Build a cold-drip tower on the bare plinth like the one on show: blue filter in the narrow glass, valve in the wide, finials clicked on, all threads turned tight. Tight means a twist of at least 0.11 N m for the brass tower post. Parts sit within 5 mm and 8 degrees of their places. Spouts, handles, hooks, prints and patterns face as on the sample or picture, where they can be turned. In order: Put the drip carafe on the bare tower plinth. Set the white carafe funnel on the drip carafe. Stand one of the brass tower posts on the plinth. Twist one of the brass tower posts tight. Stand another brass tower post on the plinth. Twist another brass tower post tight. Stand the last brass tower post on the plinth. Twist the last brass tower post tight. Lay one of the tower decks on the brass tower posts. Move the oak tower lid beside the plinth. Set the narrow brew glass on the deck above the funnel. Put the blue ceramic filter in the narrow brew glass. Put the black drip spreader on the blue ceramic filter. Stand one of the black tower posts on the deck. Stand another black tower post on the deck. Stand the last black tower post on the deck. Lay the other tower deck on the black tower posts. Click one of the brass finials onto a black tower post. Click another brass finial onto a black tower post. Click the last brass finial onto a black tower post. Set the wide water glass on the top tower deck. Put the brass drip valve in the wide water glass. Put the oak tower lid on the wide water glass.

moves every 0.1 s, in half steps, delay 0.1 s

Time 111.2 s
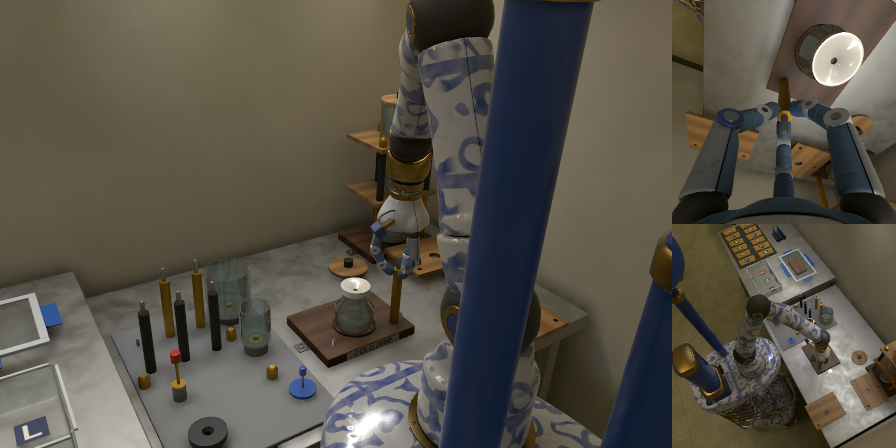C525 R532633480500600500478500598012t500486646i513506645m488506646e531516419

R500500500500610500500
R499502502500612500500e471506498
R499502502500610500500
R499500502500610500500
R499502502500610500500
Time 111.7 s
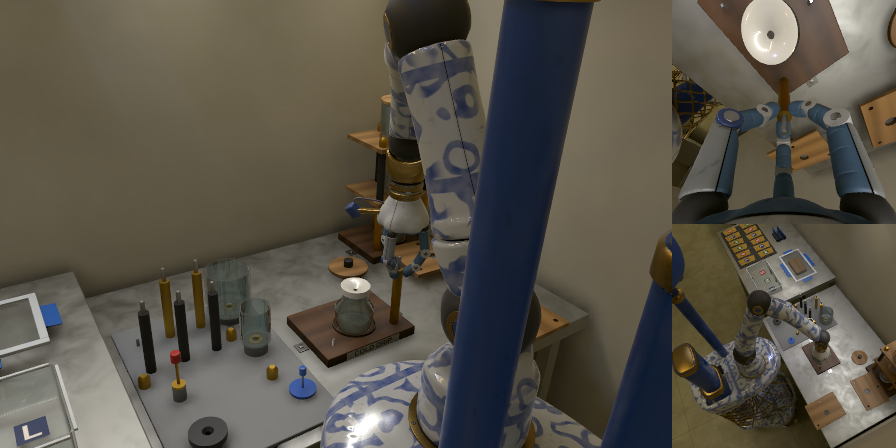C525 R532633480500600500573500568012t500486646i513507645m488506646e524518419

R500502500502608501500
R500502500500608500500e463512498
R500502500500610500500m513490492
R500502500500610500500
R502502501500610500500
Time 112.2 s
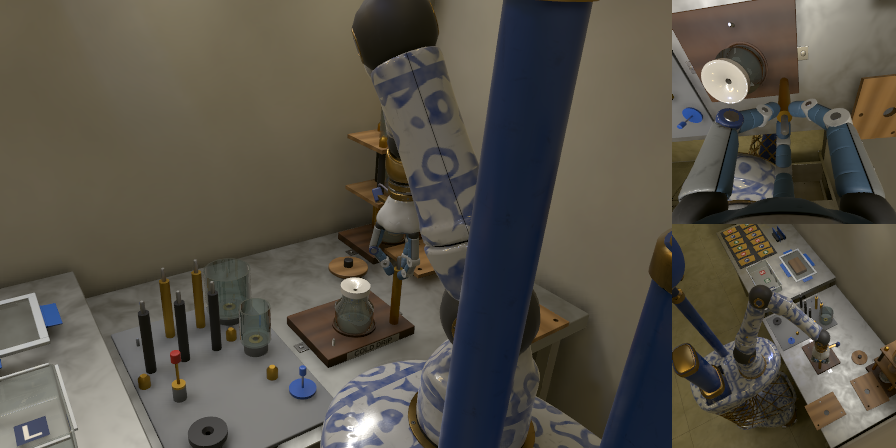C525 R532633480500600500596500473012t500486646i513507645m488506646e515521418

R500502500500606500500
R500502500500586500500
R500502500498562499500e467520503
R501502498498534499500
hold
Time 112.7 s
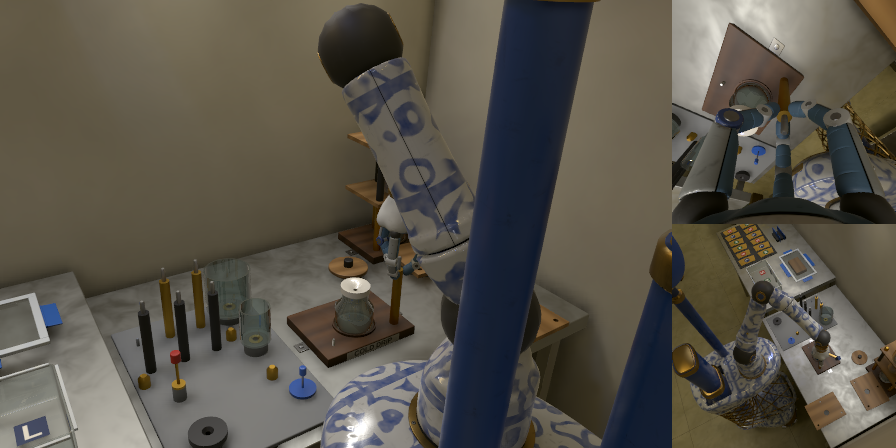C525 R532633480500600499556499417012t500486646i513507645m487506646e506525418

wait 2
Rt500506497i493497496m507495496
R501502498500496500500t500499500i499500500m501500500
R500502500500476500500i501500500m499500500
R500502500500452500500t500499500i501501500m499501500
R502502501500424500500t500498500i502501500m498501500
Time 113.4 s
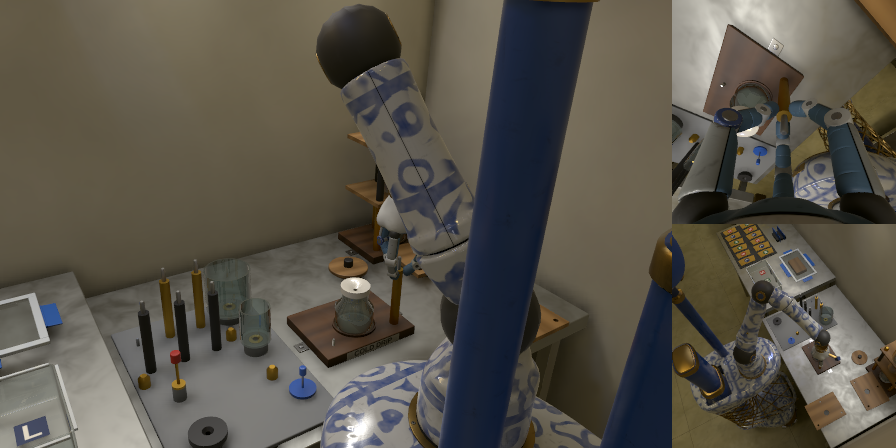C525 R532633480500600500565499424016t500484646i514508646m486506646e508524418

R502500501500400500500t500497500i502501500m498502500
R500500500500390500500t500495500i505503500m495504500
R500498500500390500500t500495500i503502500m496504500
R500498500501390498500
R500498500501392498500i501501501
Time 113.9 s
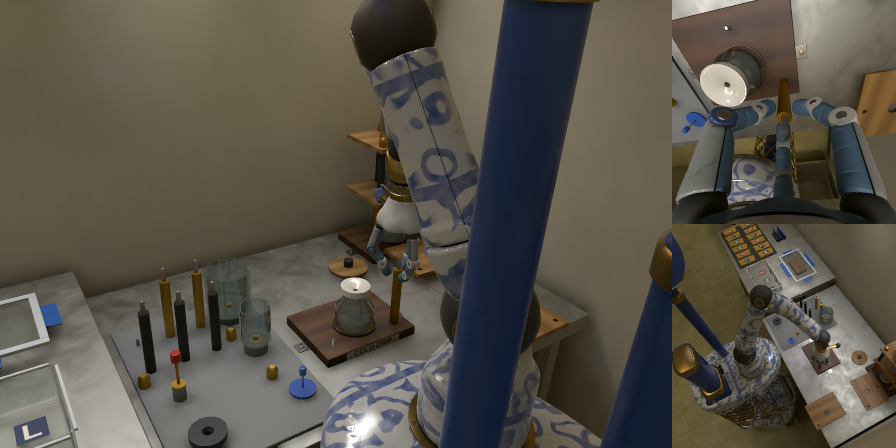C525 R532633480501600500600499508026t500479646i518510646m481510646e519519418

R500500500500390500500
R502500501500392500500
R502498501500392500500
R500498500500390500500
R500500500500390500500
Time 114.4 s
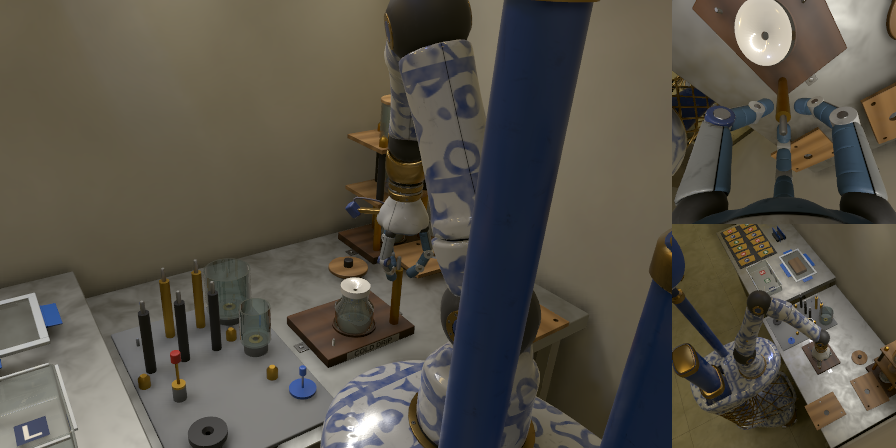C525 R532633480500600501544499590028t500478646i519511647m481511646e528517419

R500500500501392498500
R500500500501390498500
R500500500498390499500
R500498500498390499500
R500498500501390498500
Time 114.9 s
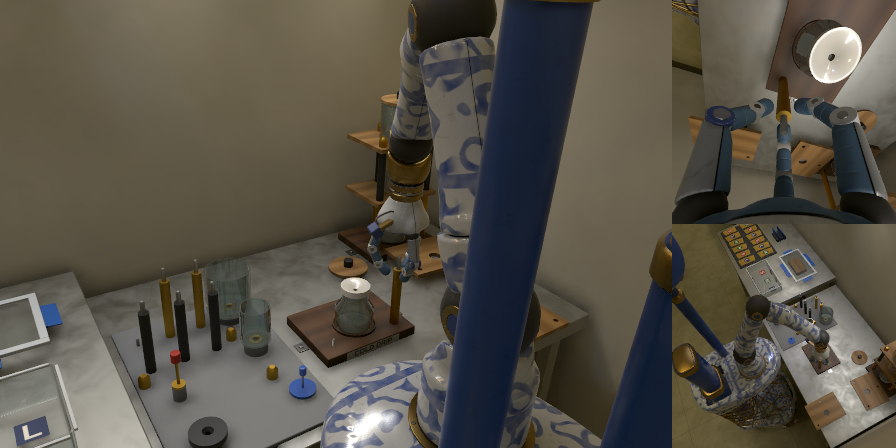C525 R532634480500600500445500583028t500478646i519511647m481511646e534516419

R500500500501392498500
R500500500499392497500t500502500i497499500m502499500e508500503
R502500501499392497500t500507500i496498500m507496500
R500500500498390499500t500509500i496497500m508495500
R500500500500390500500t500504500i496497500m504498500
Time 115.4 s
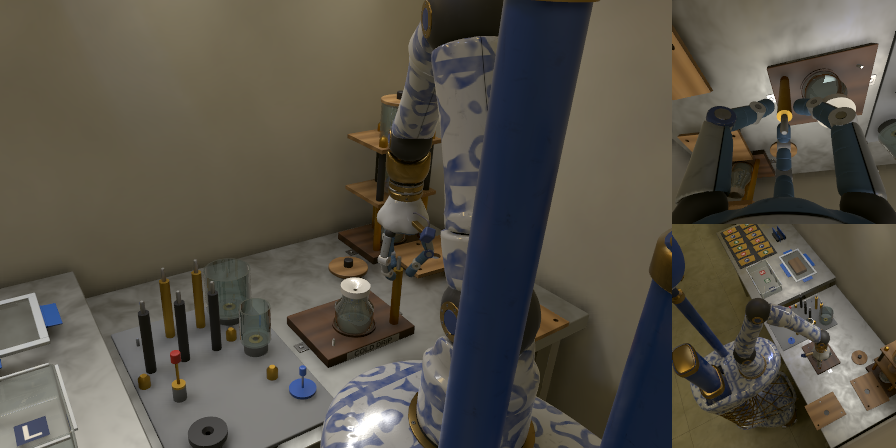C525 R532633480500600500400500495022t500482646i517510647m484509647e537515420

R500500500500396500500t500504500i495497500m504498500
R500498500501412498500t500501500i499499500m501500500
R500498500501442498500t500505498i493496496m508496496
R500500500500490500500t500509495i488492492m514493492
R500500500500536500500t500512493i484490489m518491489
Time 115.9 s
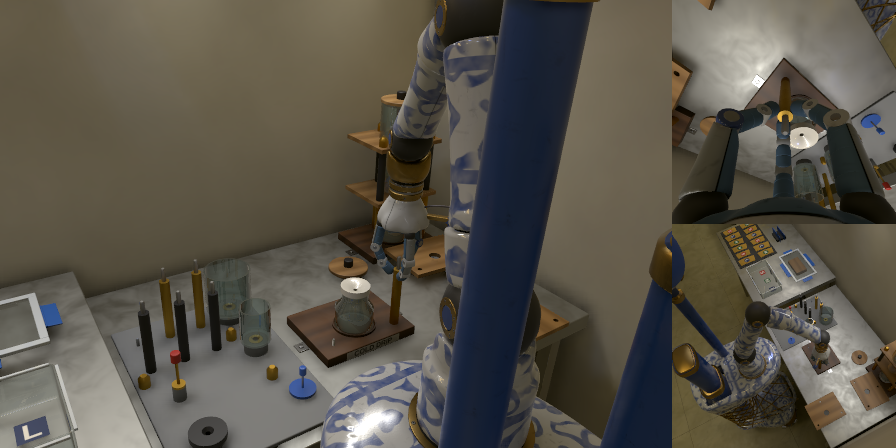C525 R532633480500600500430500429014t500486646i514509647m487506647e540515420

R500498500500574500500t500508496i490493494m512495494
R500498500499598502500t500507497i489494494
R500498500499606502500t500508496i487493493m512493493
R500498500500608500500t500510495i485493492m513492492
R500500500500608500500t500511494i484492491m515491491
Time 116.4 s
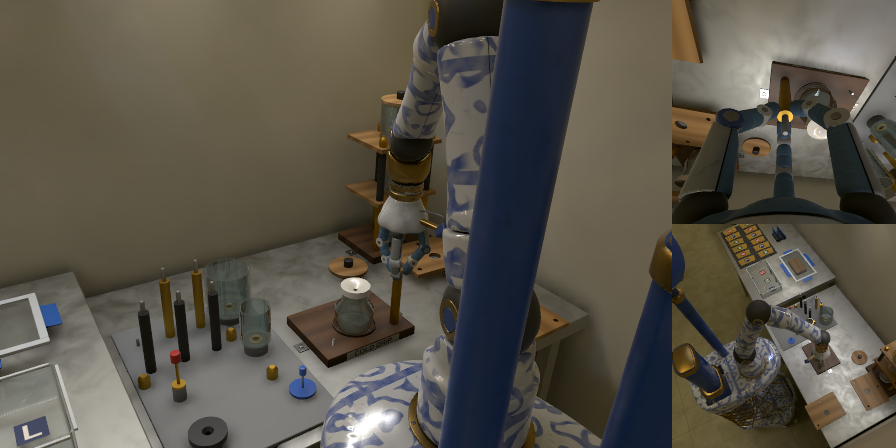C525 R532634480500600500400500500013t500486646i514507646m488507646e537516420

R500500500499608502500
R498498499499608502500e476502497
R498500499500608500500i483493491
R498500499500610500500
R500500500500610500500
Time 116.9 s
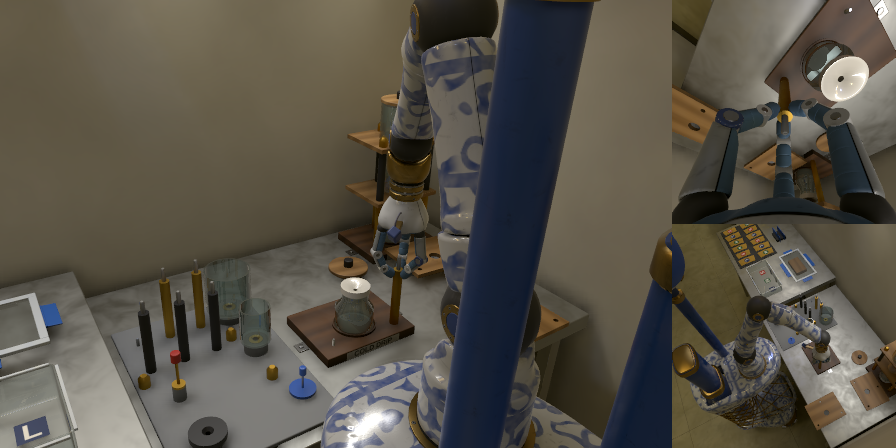C525 R533634480500600500448501585012t500486646i514507646m488506646e531516420

R499500502500610500500
R497500501502608501500
R497500501502608501500
R499500502500608500500
R499500502500608500500
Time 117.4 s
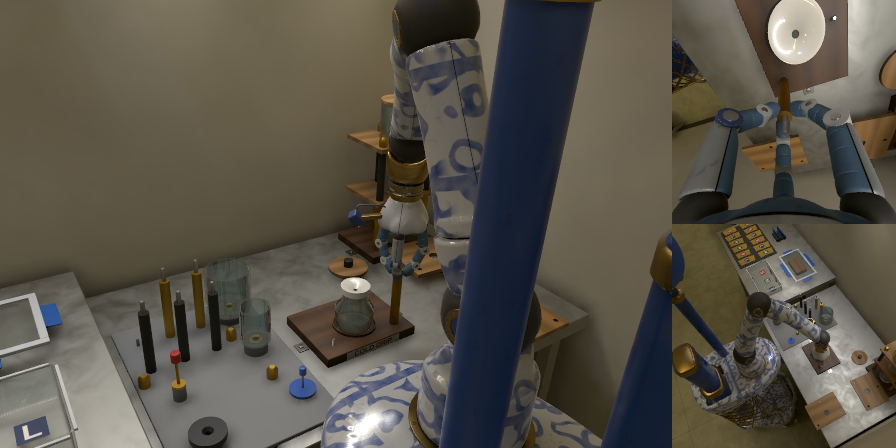C525 R533634480500600500546500589012t500486646i513507646m488506646e526517419

R499500502500610500500e466508497
R500500500500610500500
R499502502500604500500
R500502500500586500500
R502500501500562500500
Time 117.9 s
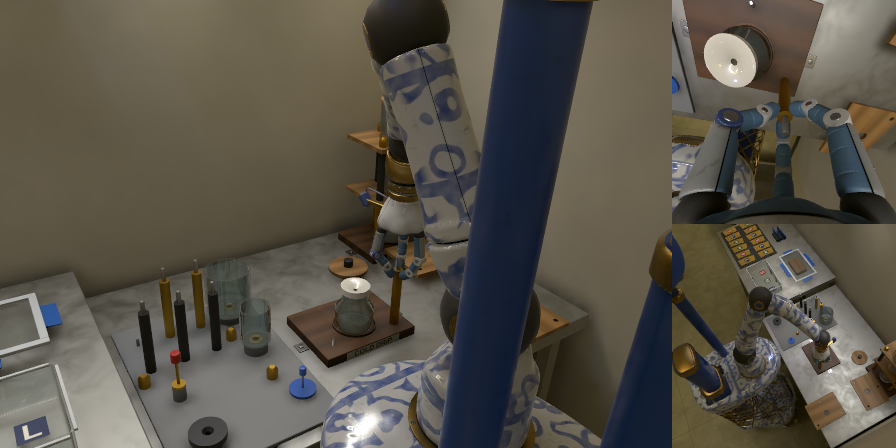C525 R532634480500600499600500510012t500486645i513507646m488506646e517520419

R502502501500532500500
R502502501500510500500
hold
hold
R502500501500514500500t500517491i477490486m521487485
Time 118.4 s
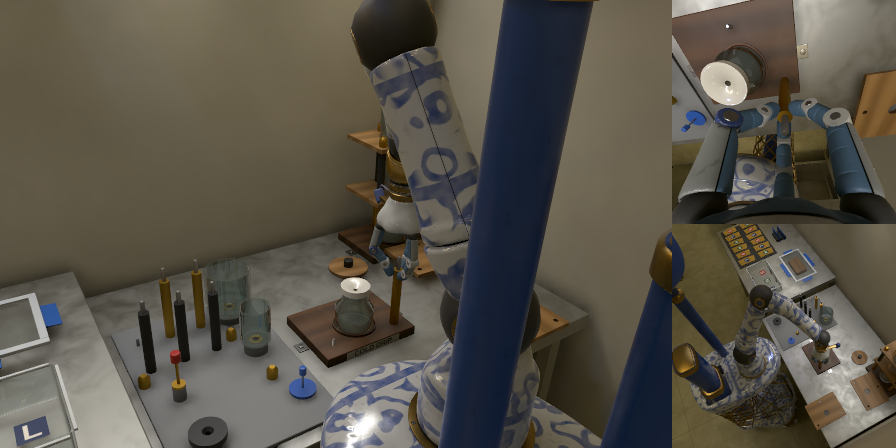C525 R532634480500600499599500489012t500486645i514506646m489507646e516520419

R502502501500528500500t500521488i473488481m525485480
R502502501500534500500i472488481m525484480
R502500501501534498500
R502500501501534498500i471489481
R503500502500534500500
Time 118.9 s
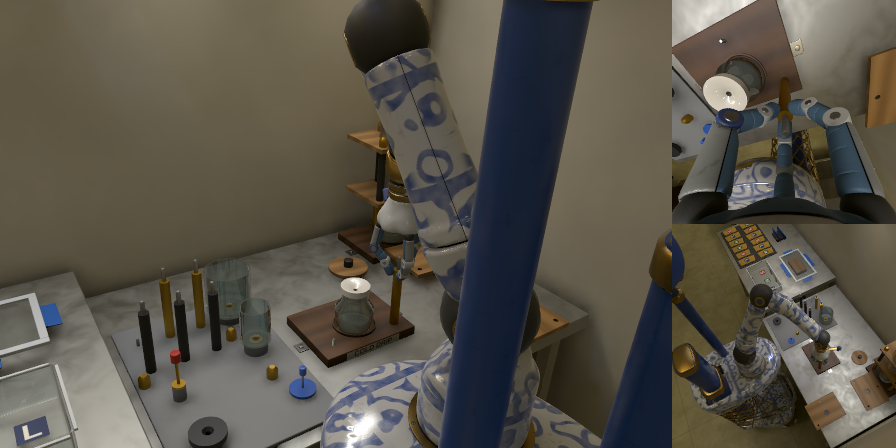C525 R532634480500600500593500463011t500487645i515505646m490508645e513521418

R503500502500534500500i470491481m523481481
R503500502500534500500
R503502502500536500500e479512503
R503502502498534499500t501520488i469493481m522480481
R504500500498524499500t501520488i468494481m521480481
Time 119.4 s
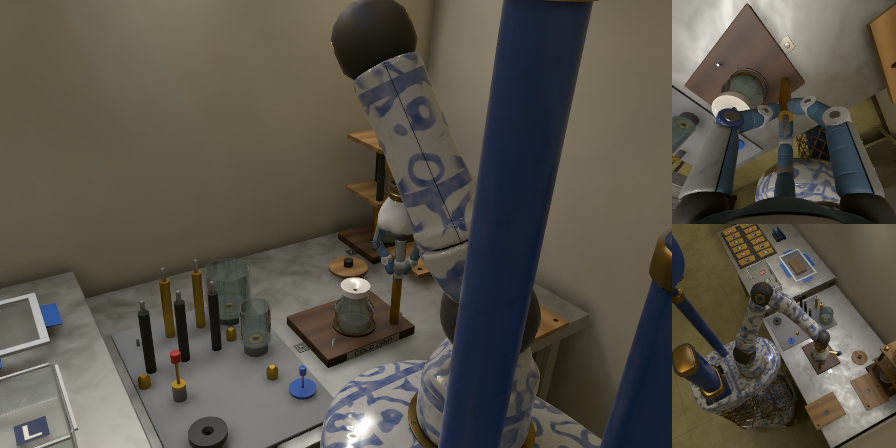C525 R532634480500600500576500435011t500487645i516504646m491508645e509524418

R504500500500516500500
R504500500500514500500t501520488i467496480m520479481
R504500500500512500500
R504500500500512500500t501520488i466497480m520478481
R502500501500498500500
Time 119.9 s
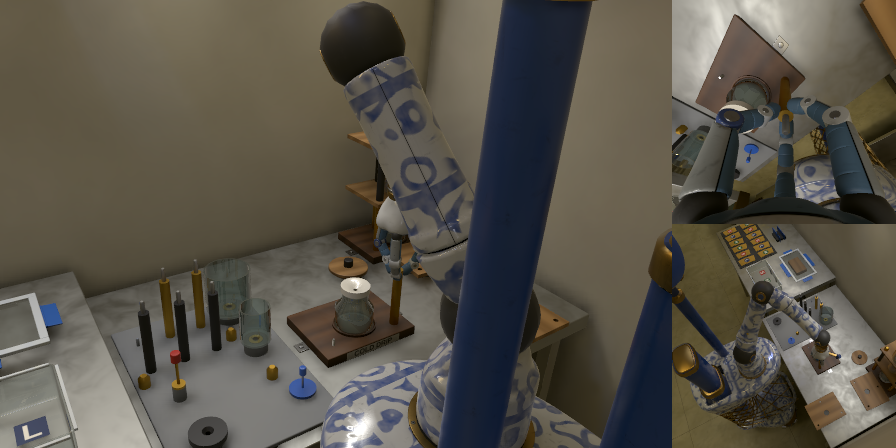C525 R532634480500600500566500425011t500487645i516504646m491509645e507524418

Rt501520488i466498480m519476481
Rt501520488
Rt502520488i465498480m519476481
Rt502520488m518475481
Rt501513493i475498488m515484488
Rt500503499i494500498m503496498
Rt500499500i501500500m499500500
Rt500499500i501501500m499500500
R501494498t500498500i501501500m499500500
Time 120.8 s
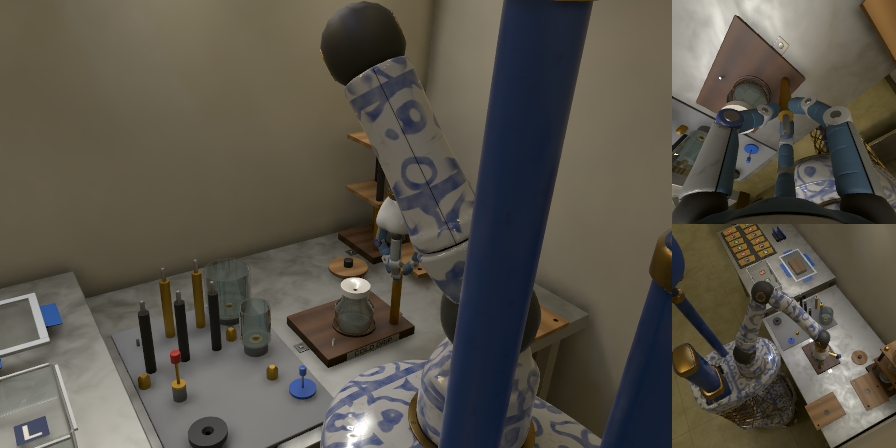C525 R532634480500600500567500426015t500486646i517504646m490510646e508524418

R501476498t500498500i502502500m498500500
R498454499500496500500t500494500i504504500m493502500
R487434499500488500500t500494500i503505500m493502500
R469430497500474500500t500496500i500504500m495501500
R447444494498446499500t500498500i499503500m496500500
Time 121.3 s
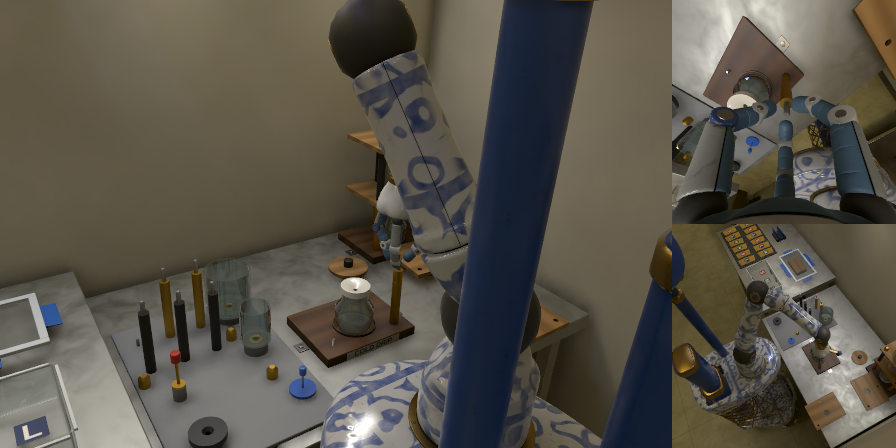C525 R530622480500600500572500431026t500479646i521509646m484512646e512519410

R429462492498424499500
R419474493500418500500t500499501m498500501
R414478493500416500500
R416484491500416500500
R416488491499416502500
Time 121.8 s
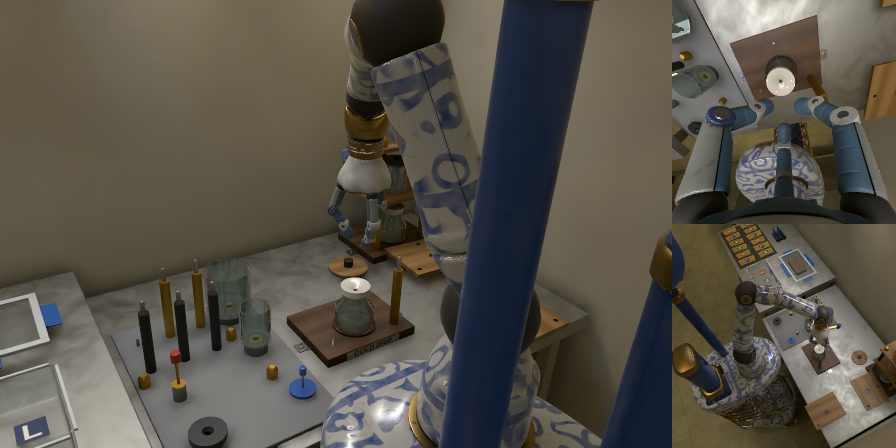C525 R509613478501600500600499495029t500478647i519511646m480512647e516516404

R416490491499418502500
R416492494500418500500
R414492493500418500500
R416494491499416502500
R416496491499416502500
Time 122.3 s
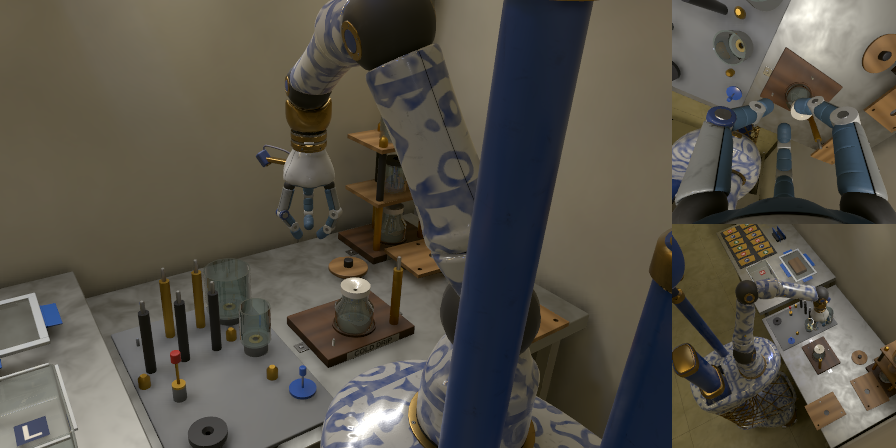C525 R486611475502600500573499568029t500478647i519511646m480512647e512518405

R414498493499418502500e470518509
R414500493499418502500e467520510
R416502491499416502500
R416504491501416503500
R416506491502418501500
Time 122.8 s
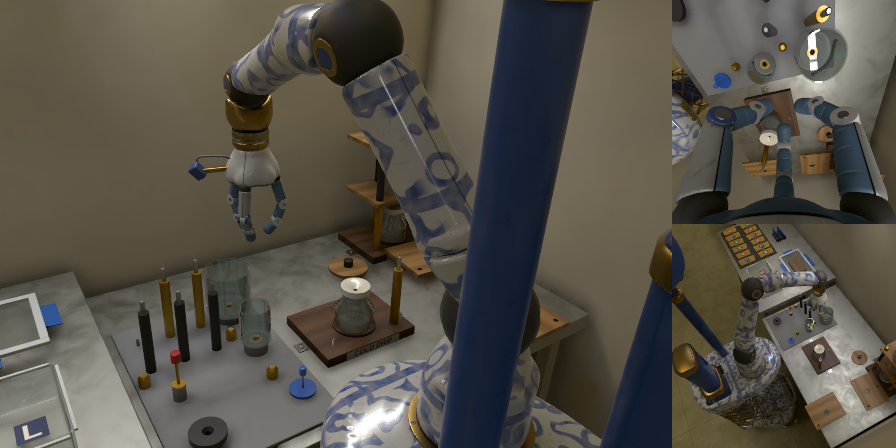C525 R463611473501600500502500600029t500478647i519511646m480512647e503523409

R416506491500416500500
R416510494499416502500
R416514494501418503500
R419518493501418503500
R423524491500418500500
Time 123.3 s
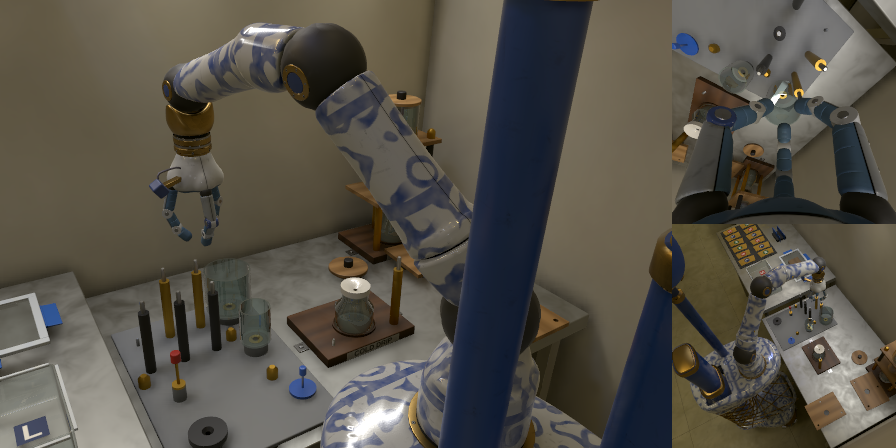C525 R439614471501600500430500572029t500478647i519511646m480512647e494533416

R432532494502428501500
R456534495501456503500
R478528498499482502500
R491514499
hold
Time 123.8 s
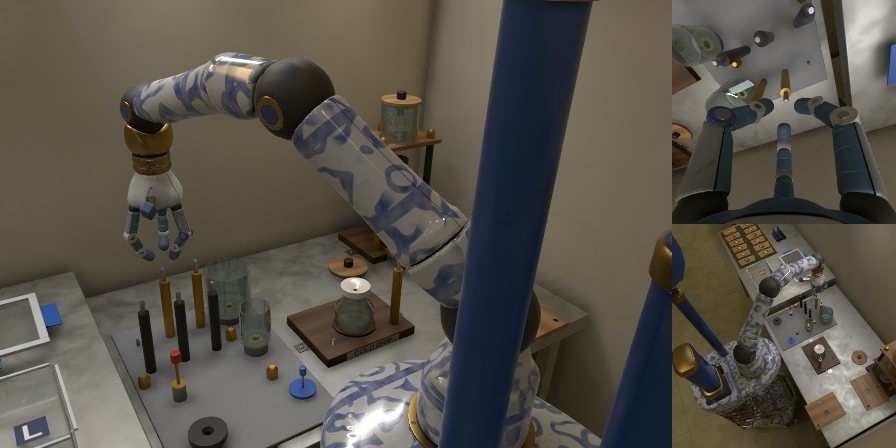C525 R426622470501600500406501534029t500478647i519511646m480512647e488541420

hold
hold
R503520499
R503540499
R500554500
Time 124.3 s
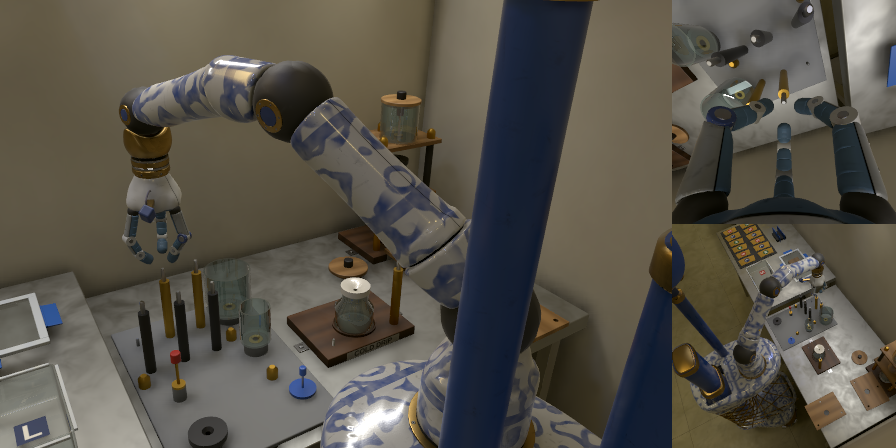C525 R426625470500600500406500535029t500478647i519511646m480512647e487542420

R500556500t500503500i498499500m503498500
R500546500t500503499i497499499m504498499e488514497
R503530499500498500500t500508497i491495496m510494495
R501514498t500504500i497498500m504498500
Rt500503501i498499501m503498501
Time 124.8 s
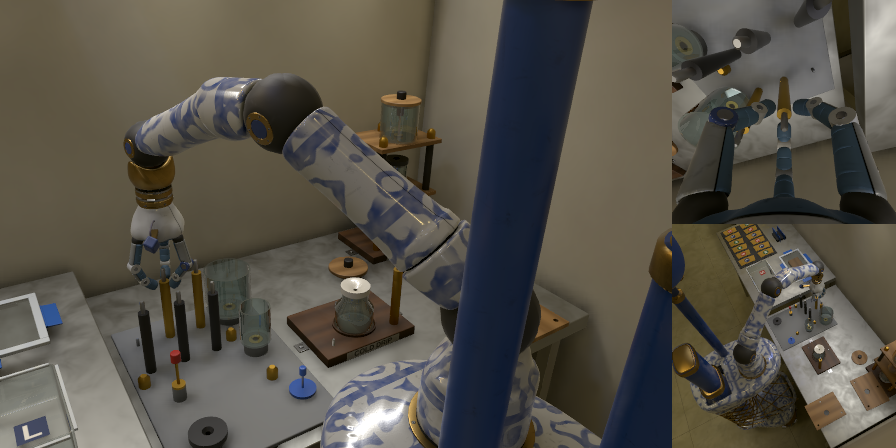C525 R427637469500600499406501534017t500483645i515508645m486508645e485545420

Rt500497501i503502502m497502502
Rt500505497i493496496m507496496
Rt500514493i482490490m518490489
Rt500520490i476487485m523486484
Rt500517491i478488486m521488486
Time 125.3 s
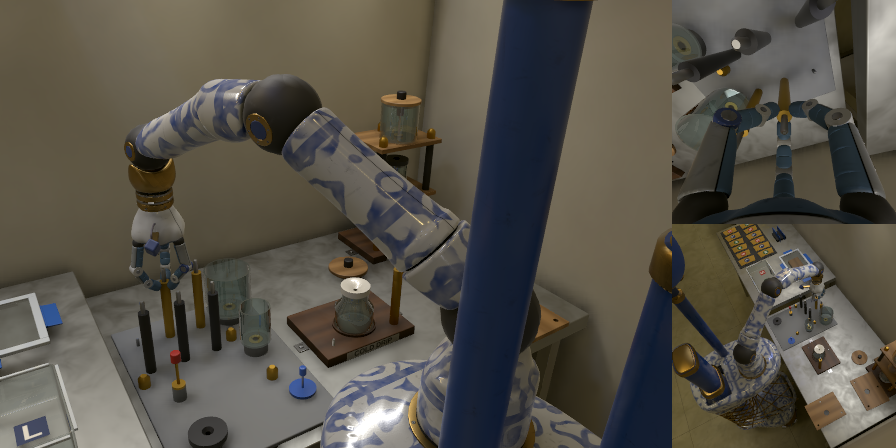C525 R427637470500600499406501534012t500486645i513507645m488507645e485545420

R500496500
R500482500m521488486
R502466501
R502446501
R503428502
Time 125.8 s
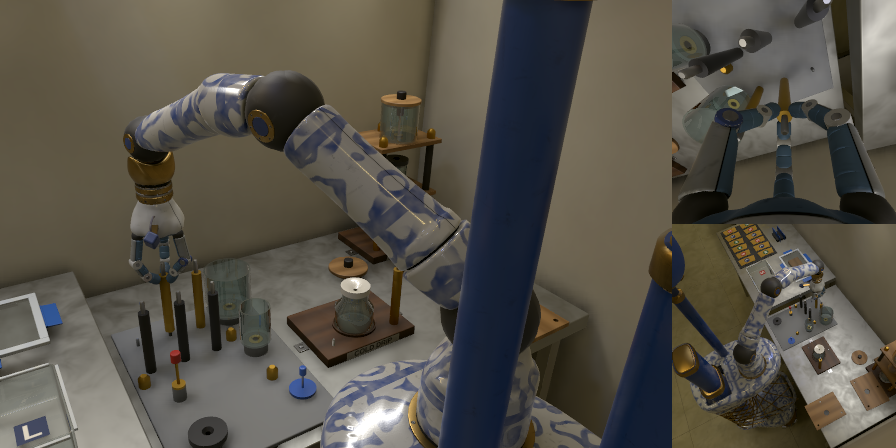C525 R427630470500600500406500534012t500487645i513508645m488507645e486543420

R509410501500490500500
R515398503500476500500
R525396506500462500500
R534402510500450500500
R551410514498446499500
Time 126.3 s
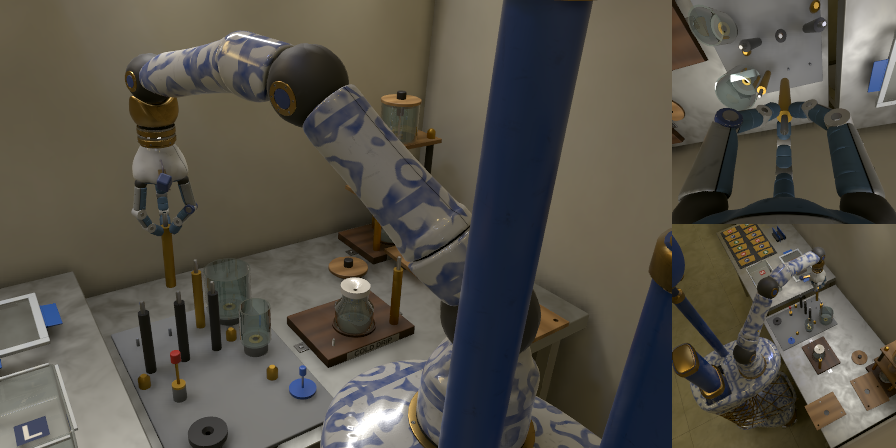C525 R432605471500600500400500508012t500487645i513508645m488507645e495534419

R563420517498446499500
R579440522501446498500
R589462524501446498500
R594484527498444499500
R598502529498444499500
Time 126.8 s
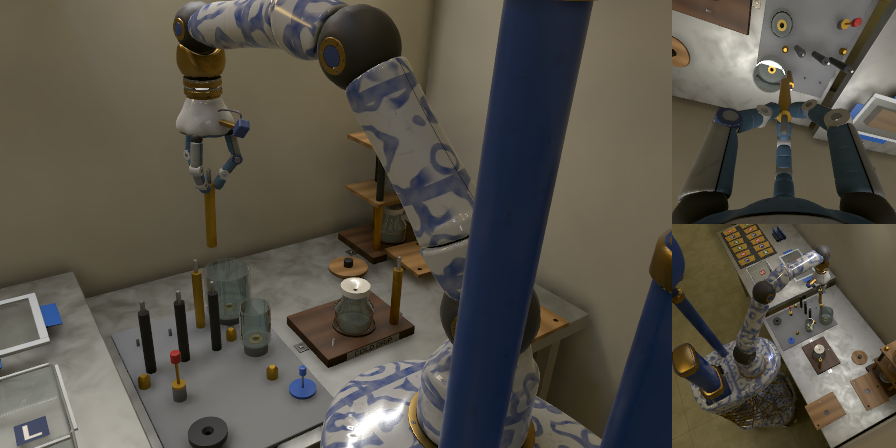C525 R453591477500600499410499457012t500487645i513508645m488507645e510523419

R599518528501446498500
R595528526501446498500
R593538526500444500500
R588546526500444500500i479487486m522489486
R586552525501444498500e524494503
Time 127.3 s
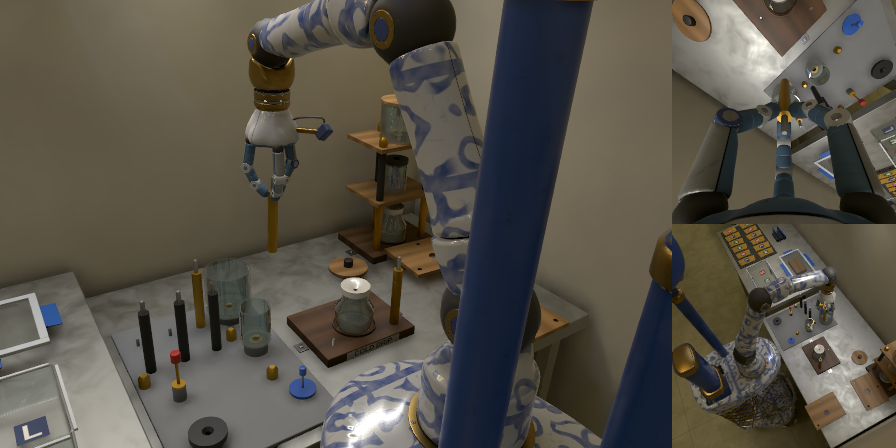C525 R479600485499600499443498418012t500487645i513507645m488507645e523518419

R582556524501444498500
R577564521500446500500
R572568520500448500500
R562570518501458498500
R551570516501470498500
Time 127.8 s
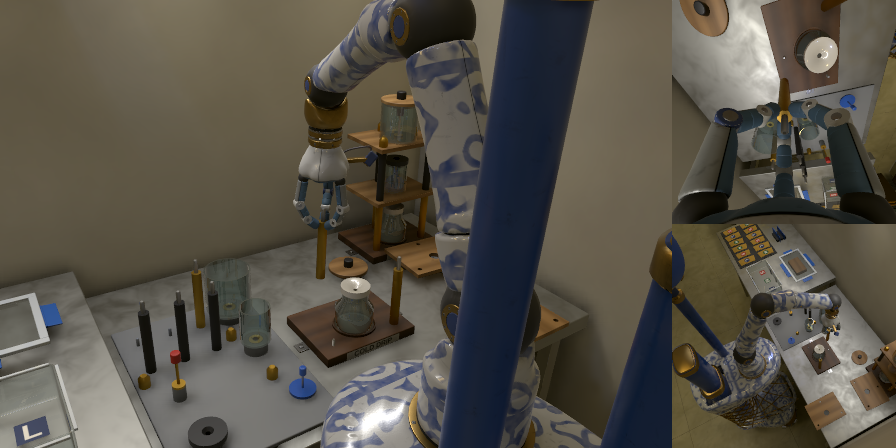C525 R500619490500600498488498401012t500487645i513507645m489507645e528519424

R532556509500486500500
R515540503500496500500
R504520500
hold
hold
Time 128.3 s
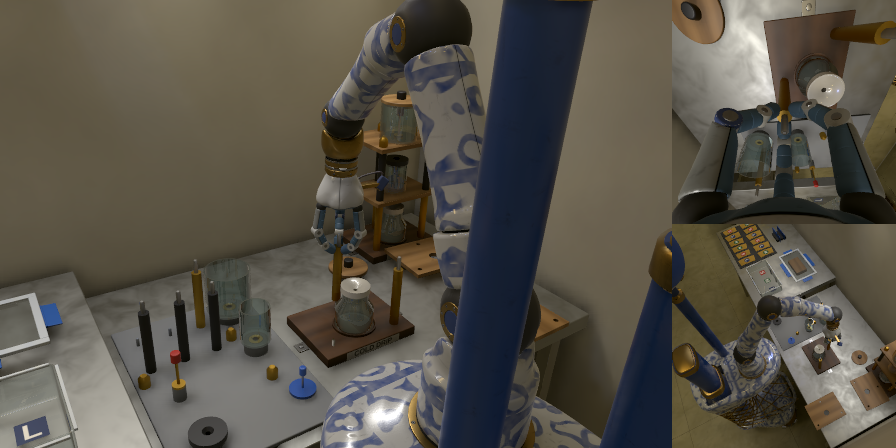C525 R504628492500600498494498400012t500487645i513507645m489507645e528521428

hold
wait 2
R498506499501500498500
R497514501
R497514501
R500512500
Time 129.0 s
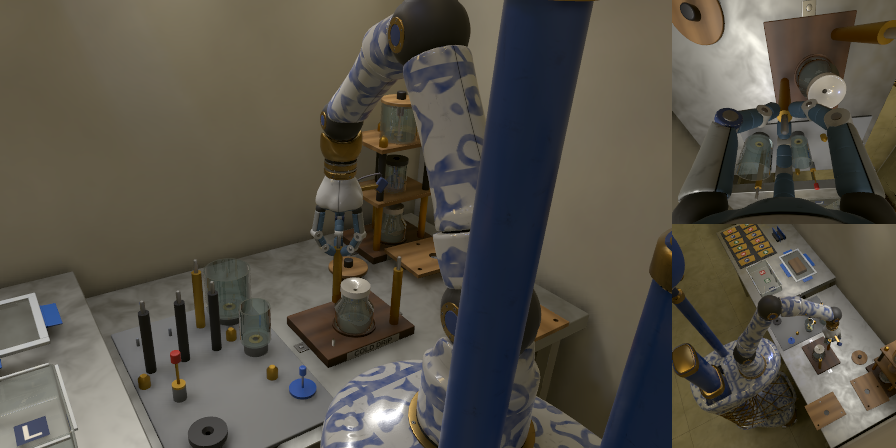C525 R504630492501600499494499400012t500487645i513507645m489507645e527522429

R501512498
R500510500502504501500
R500504500502522501500
R500500500500548500500
R500500500498576499500
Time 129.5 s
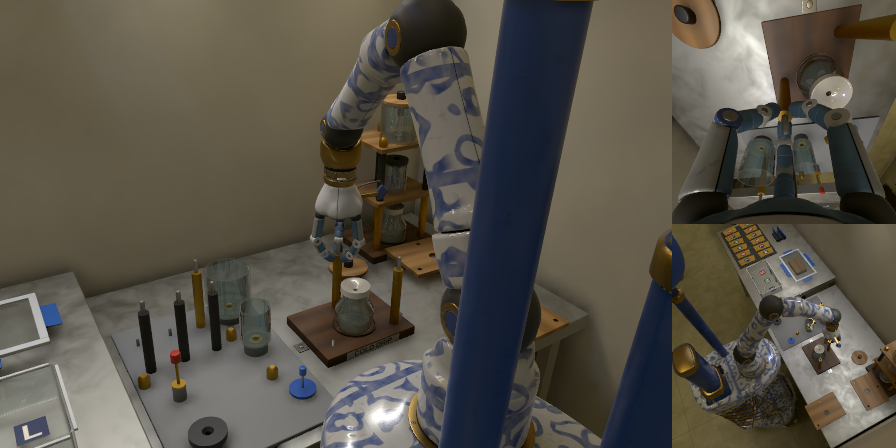C525 R504633492500600499483499402012t500487645i513507645m489507645e526522430

R500500500499598502500i478489486m520489487
R500500500499608502500e475502491
R501500498499608502500
R498500499500610500500
R498500499498610499500
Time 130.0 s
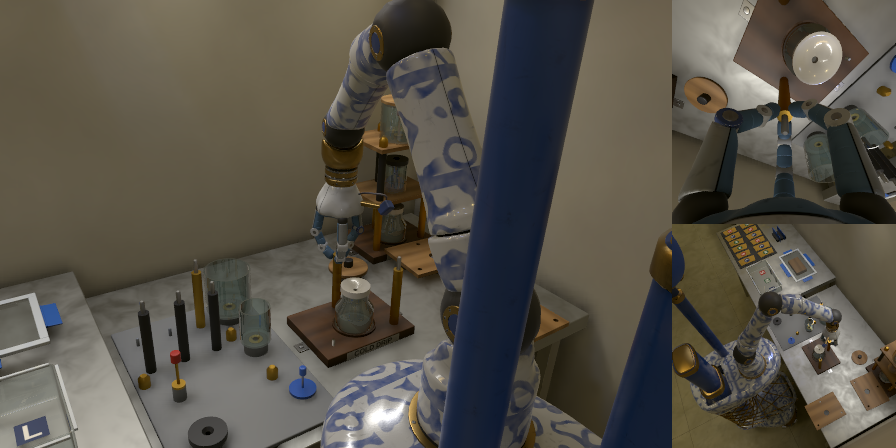C525 R504633492499600499410499456012t500487645i513507645m489507645e521523427

R498500499497610501500
R498502499499610502500
R498502499500610500500e470508488
R498502499500608500500
R498502499499608502500
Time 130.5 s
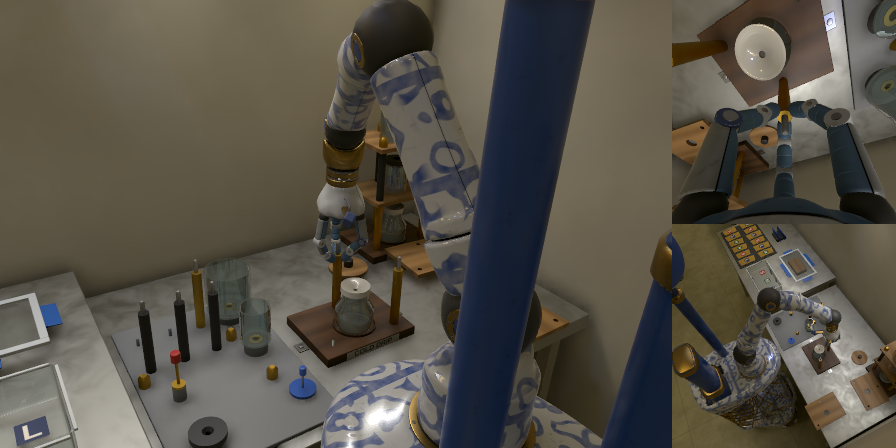C525 R504633492499600500417499555012t500486645i513507645m489507645e514524425

R498502499499610502500
R497502501497610501500e466514490
R496502500497610501500
R497502501498610499500
R497502501498608499500
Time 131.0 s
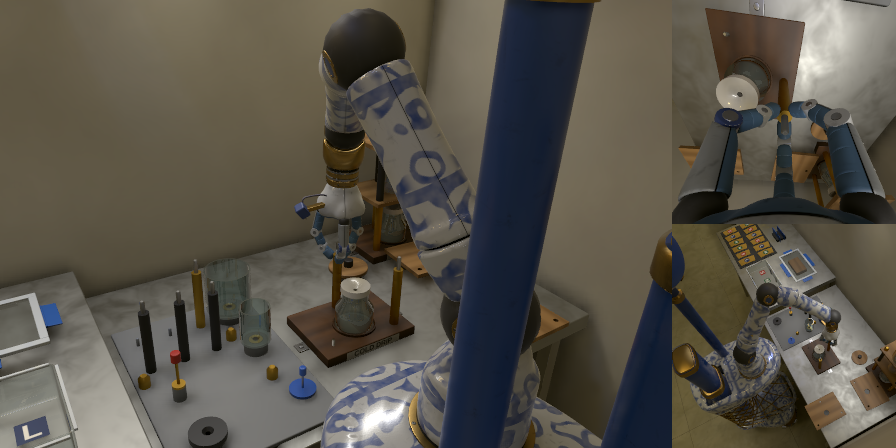C525 R504633491499600500505500600012t500487645i513507645m488507645e506527422

R497502501500608500500
R498502499500608500500e459522490
R498502499498608499500
R497502501498610499500
R500502500498612499500
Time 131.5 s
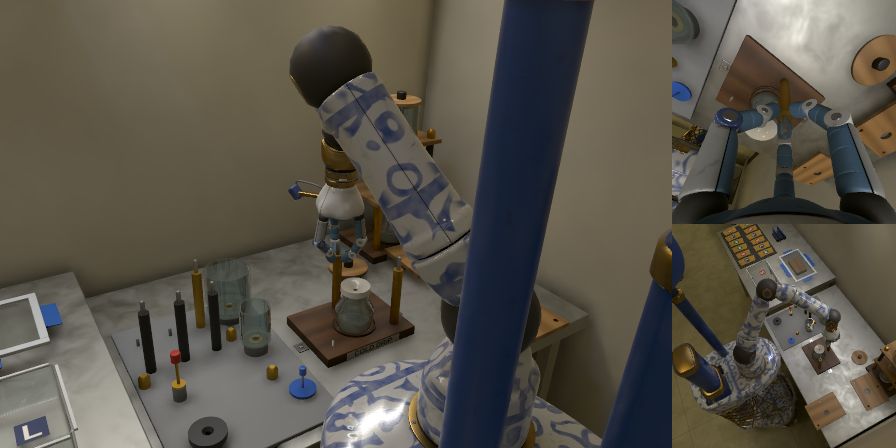C525 R504633491500600500589500547012t500487645i513507645m489507645e496533420

R500502500498608499500
R500504500498608499500e463536495
R500504500498606499500
R500504500498588499500
R501504498498562499500
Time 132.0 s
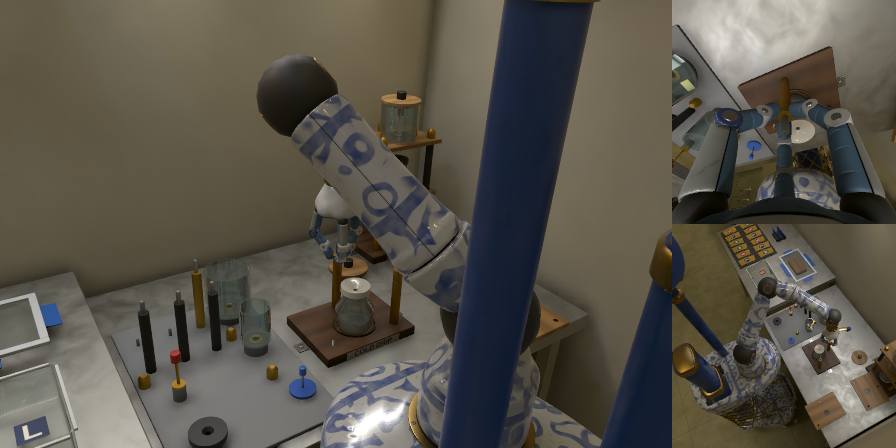C525 R504633492500600499587500450012t500487645i513507645m489507645e487541418

R501504498498532499500t500516492i477489486m521488486
hold
R501502498500502500500
hold
R501504498
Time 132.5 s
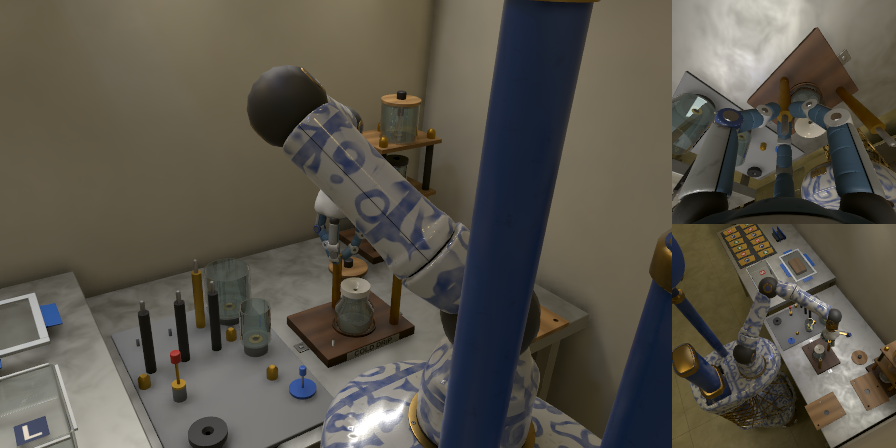C525 R504632492500600499574499432012t500487645i513507645m489507645e486542418

R500498500500500500500
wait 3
R501502498t500513493i480490488m518489489
R501506498498494499500t500506497i491496496m508495496
R501504498498476499500t500499500i500500501m500501500
R501504498498452499500t500499500i501501500m499501500
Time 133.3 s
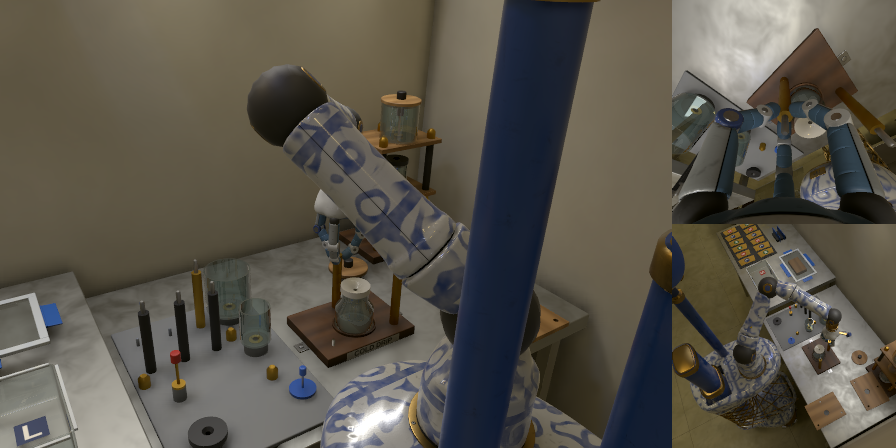C525 R504632492501600499579499438013t500486645i513508646m488507646e487541418

R501504498500422500500t500499500i502501500m499502500
R500504500500400500500t500498500m499502500e526476505
R500500500500392500500t500496500i504501500m496503500
R500500500500390500500t500494500i505502500m495502500
R502498501500390500500t500495501
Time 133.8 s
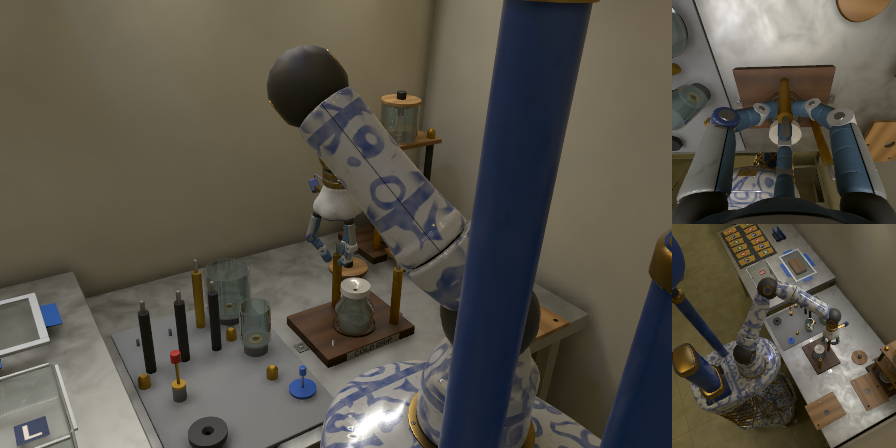C525 R504633492501600499597499523022t500481646i517510646m484510646e494535419

R500498500500392500500i502501501m497501501e530476505
R500498500500390500500
R500500500501390498500t500499500
R502498501501390498500m499500500
R500498500500390500500
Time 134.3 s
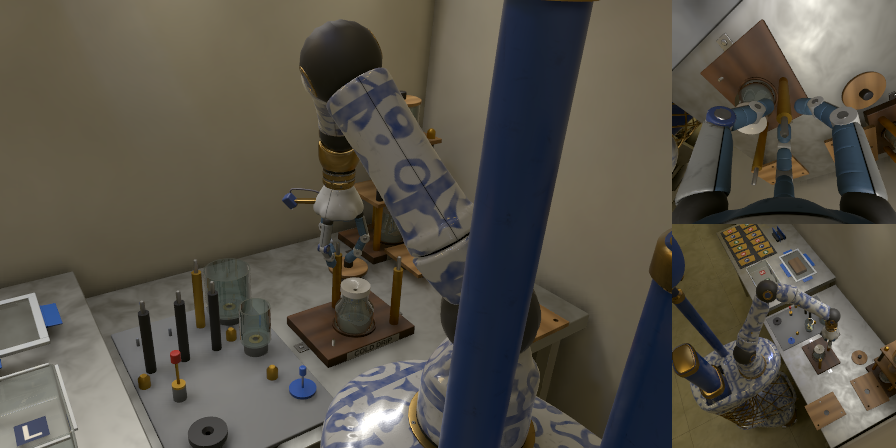C525 R504633492502600501530498595028t500478646i519511647m481511647e504528421

R500498500500392500500
R500500500500392500500e528488508
R500500500501390498500
R500500500499390497500
R502498501499390497500
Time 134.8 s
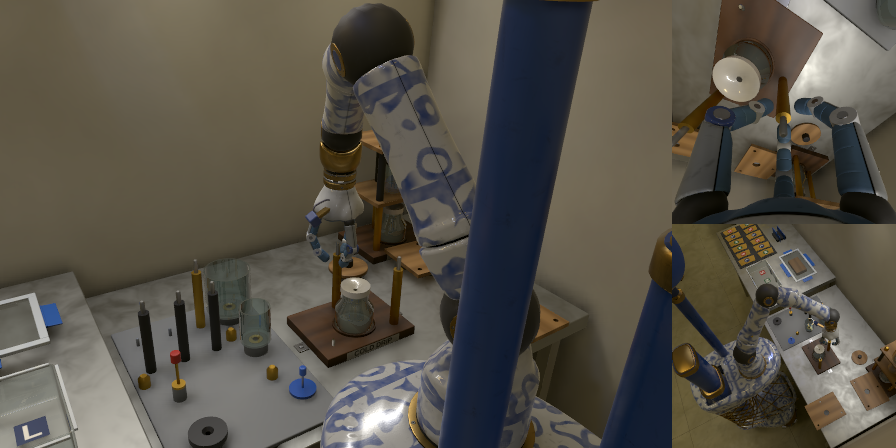C525 R504633492501600502433499575029t500477646i519511647m481511646e512524424

R500498500500390500500
R500500500500390500500
R502500501501390498500
R500500500499392497500e521498509
R500500500499390497500t500502500i497498500m502499500
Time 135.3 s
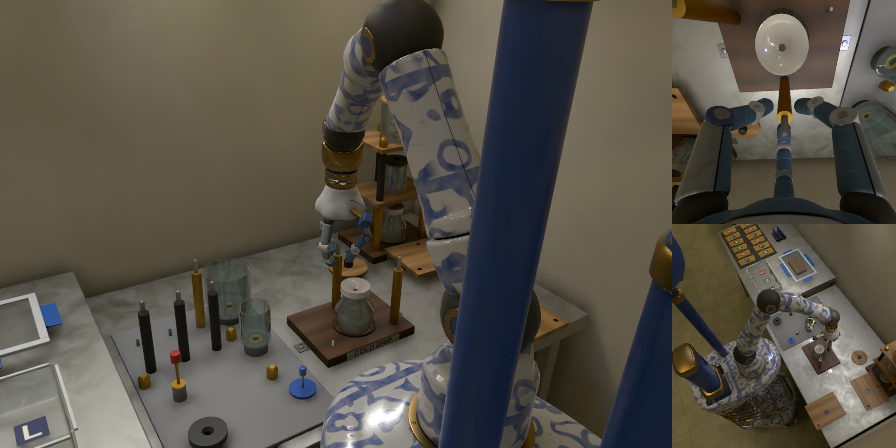C525 R504633492499600501402500481029t500477646i519511647m481511646e520523426

R500498500498390499500t500508500i495497500m507496500
R502498501500390500500t500510500m508495500
R500500500501390498500t500505500i495497500m504498500
R500500500501394498500t500504500i495497500m504498500
R500500500498414499500t500503498i494496497m506498497e510500506
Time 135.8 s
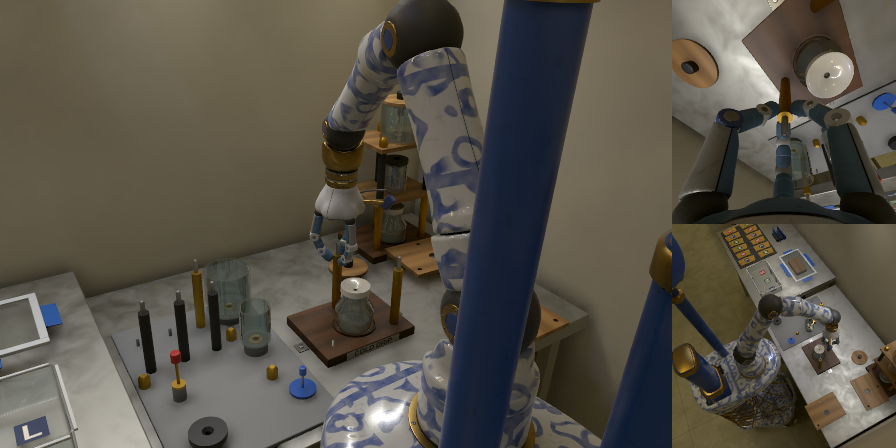C525 R504633492499600500466500406016t500485647i514508647m486507647e527522429

R500500500500442500500t500509495i489493493m512494493
R500500500500490500500t500512493i485490490m517491489
R500498500500536500500t500509495i488492492m514493492
R500498500500574500500t500507496i491494494m511495494
R500498500500600500500t500508496i489493493m512494493
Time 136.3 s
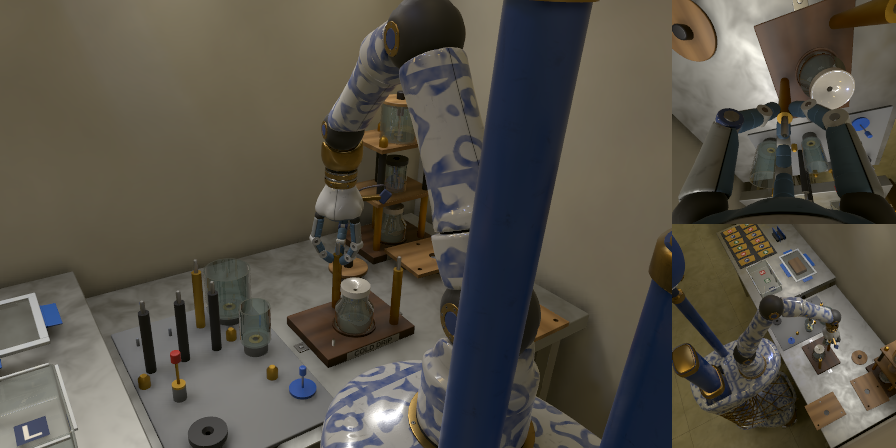C525 R504634492499600500461499408013t500486646i513507646m488507646e526522429

R500498500500608500500t500510495i487493492m513493492
R500498500499610502500i485492491m514492491
R500498500501610503500t500511495
R500498500500610500500m513491492e471504486
R500498500500610500500i484493491
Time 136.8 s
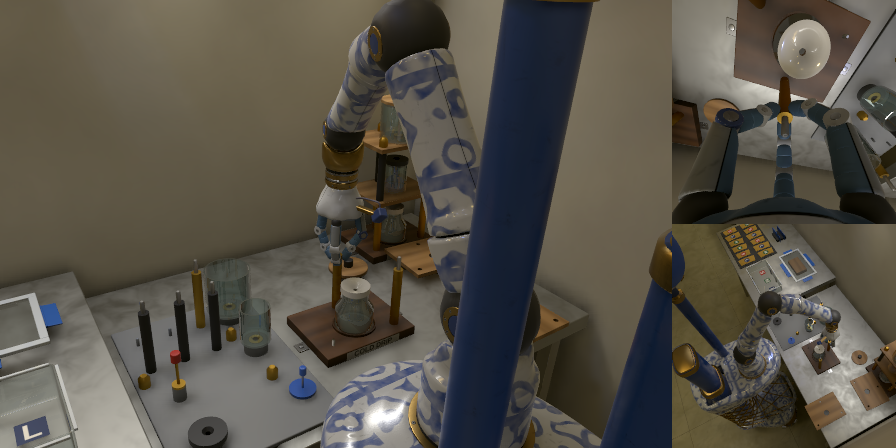C525 R504634492499600500401500486012t500486646i514507646m488507645e520523427

R498498499500610500500
R500498500499610502500
R500498500499610502500
R500498500500610500500e467508488
R500500500500608500500
